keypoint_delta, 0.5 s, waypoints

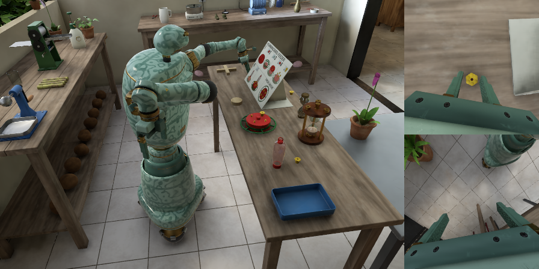R -199 603 781, 0 100 0, 41 0 91, 110. L 301 820 1923, 33 94 -7, -19 -1 -98, 38. Base. Camera 845, -3 58 81, 100 5 0

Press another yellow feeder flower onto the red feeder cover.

R500500500 L500505499507501538492500464 B500500500
